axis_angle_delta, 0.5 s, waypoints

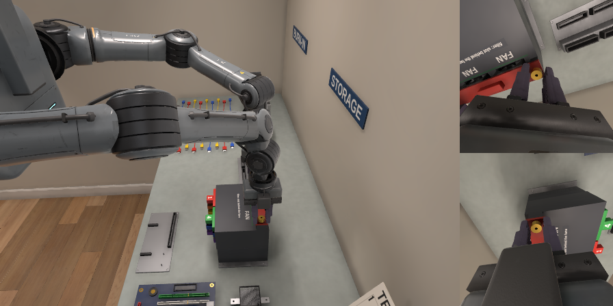R 571 -2 192, 0 0 -100, -100 -2 0, 25. L 571 181 193, 0 0 -100, 55 84 0, 25. Base. Camera 499 -557 806, -1 82 -58, 100 -2 -4

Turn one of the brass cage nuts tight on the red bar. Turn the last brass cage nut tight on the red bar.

right position: 0.0 0.0 0.0; rotation: 0.00 0.00 1.00 16.5; gripper: 1.4
left position: 0.0 0.1 -0.1; rotation: -0.01 0.00 1.00 16.8; gripper: 1.2
base: 0.0 0.0 0.0
